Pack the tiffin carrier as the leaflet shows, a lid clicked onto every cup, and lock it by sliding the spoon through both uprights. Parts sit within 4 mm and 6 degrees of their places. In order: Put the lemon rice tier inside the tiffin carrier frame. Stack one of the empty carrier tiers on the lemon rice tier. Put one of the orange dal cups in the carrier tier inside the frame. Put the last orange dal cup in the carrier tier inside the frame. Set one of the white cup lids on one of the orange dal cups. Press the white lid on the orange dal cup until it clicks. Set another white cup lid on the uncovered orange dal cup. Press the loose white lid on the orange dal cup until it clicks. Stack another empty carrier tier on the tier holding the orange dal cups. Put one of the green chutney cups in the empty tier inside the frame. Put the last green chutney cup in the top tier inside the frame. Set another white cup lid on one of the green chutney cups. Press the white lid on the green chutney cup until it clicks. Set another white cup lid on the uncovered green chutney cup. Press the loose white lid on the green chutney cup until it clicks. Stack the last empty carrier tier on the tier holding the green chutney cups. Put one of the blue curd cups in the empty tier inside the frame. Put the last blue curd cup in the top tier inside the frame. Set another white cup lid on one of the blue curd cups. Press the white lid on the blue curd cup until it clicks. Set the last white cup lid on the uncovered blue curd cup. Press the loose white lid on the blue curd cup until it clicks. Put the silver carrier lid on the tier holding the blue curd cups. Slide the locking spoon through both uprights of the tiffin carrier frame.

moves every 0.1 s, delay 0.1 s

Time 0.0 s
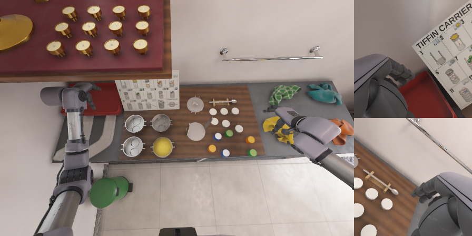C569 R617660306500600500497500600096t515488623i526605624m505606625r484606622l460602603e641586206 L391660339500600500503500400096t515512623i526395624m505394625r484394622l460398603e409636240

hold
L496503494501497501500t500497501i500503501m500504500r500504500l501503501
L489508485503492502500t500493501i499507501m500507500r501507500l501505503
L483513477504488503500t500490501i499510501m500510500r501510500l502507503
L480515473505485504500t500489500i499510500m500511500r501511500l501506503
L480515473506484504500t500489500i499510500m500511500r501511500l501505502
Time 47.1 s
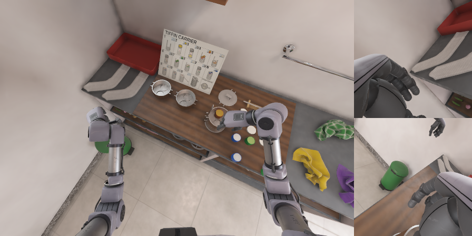C569 R563664295500600501401500516036t515511625i524582626m505544574r489540566l473537560e597643219 L402671316484597520557526422032t515477624i523429625m505430625r487430622l467429609e437653210

R548518479502490501500
R549518482502490501500
R549517483503490501500
R548517482503490501500
R548517482503490500500
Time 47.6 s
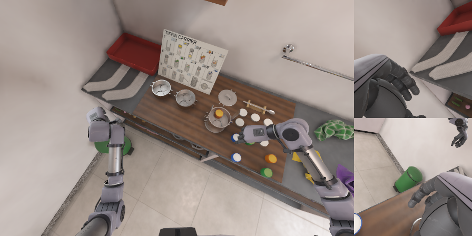C569 R588673283498600506400498497036t515511625i524582626m505544574r489540566l473537560e629615205 L403671316484597520557526422032t515477624i523429625m505430625r487430622l467429609e436653210

R548517482503490500500
R549517482503490500500
R549517482503490500500
R549518482503490500500
R547517482503490500500
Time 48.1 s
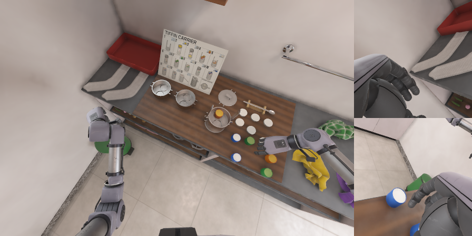C569 R615683273496599512402499478036t515511625i524582626m505544574r489540566l473537560e637598205 L403671316484597520557526422032t515477624i523429625m505430625r487430622l467429609e436653210

R546516482503490500500
R538513486502492500500
R527511490502494499500
R513506495
hold
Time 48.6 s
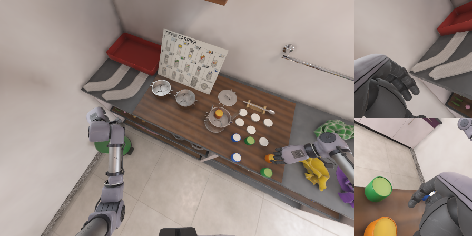C569 R636690265493598516407499463036t515511625i524582626m505544574r489540566l473537560e635602205 L403671316484597520557526422032t515477624i523429625m505430625r487430622l467429609e436653210

R500500500499499500500
hold
hold
R500509501t500497500i500502500
R500518501500500499500i500503500
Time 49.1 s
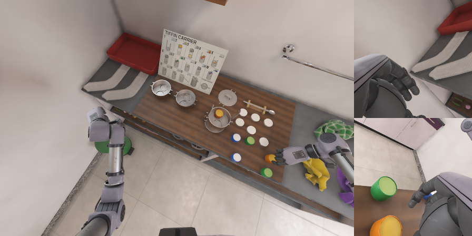C569 R637691264493599516408499462036t515511625i524582626m505544574r489540566l473537560e635604205 L403671316484597520557526422032t515477624i523429625m505430625r487430622l467429609e437653210

R499522500
R500521500
R500518501
R499515500
R500509500
